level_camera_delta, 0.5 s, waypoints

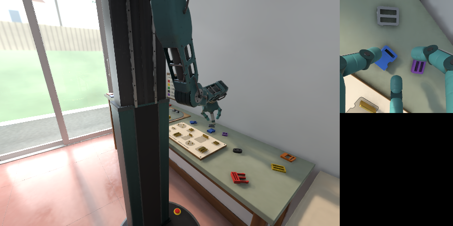R 267 381 870, 31 91 27, 78 -9 -62, 46, tips 0 -31 152, 28 16 153, -27 16 152. Base. Camera 463, 0 36 93, 100 0 0

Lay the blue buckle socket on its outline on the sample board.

R497498499502556530502t500500500i501500500m499501500 B500500500
